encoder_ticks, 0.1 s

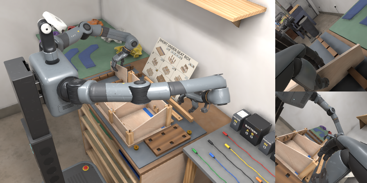R joints 87 70 -92 33 161 -115 -107, 545 -447 301, -5 31 -95, -17 93 31, 46, tips 17 16 123, 26 78 125, 6 78 125, -13 40 66. L joints 86 46 -115 46 -55 102 -1, 562 289 111, -1 0 -100, 99 -14 -1, 24, tips 17 -26 124, 25 -67 124, 6 -67 125, -14 -67 121. Torso joints 708. Base. Camera -204 -1165 1196, 42 66 -62, 84 -54 1
3037,2844,1000,2427,3880,741,830,46,17,16,123,26,78,125,6,78,125,-13,40,66,3026,2571,738,2572,1424,3211,2042,24,17,-26,124,25,-67,124,6,-67,125,-14,-67,121,708,0,0,2048

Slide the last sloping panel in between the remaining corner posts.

3037,2844,1000,2427,3880,740,830,46,17,16,123,27,78,125,6,78,125,-13,40,67,3026,2571,739,2573,1424,3211,2043,19,17,-32,124,25,-64,125,6,-62,125,-14,-62,121,708,0,0,2048
